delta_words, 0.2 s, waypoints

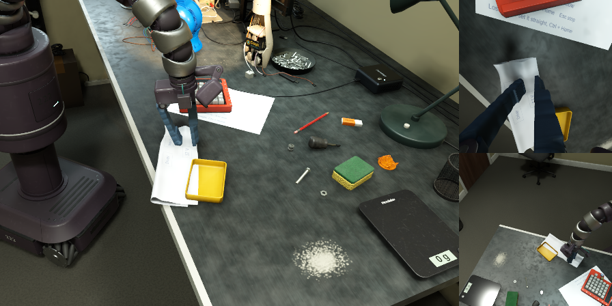R -46 700 870, 14 99 1, 99 -14 8, 26. Camera 713, 5 65 76, 100 -8 0

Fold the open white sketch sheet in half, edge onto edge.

R down 2 near 1 tipleft 4 open 3
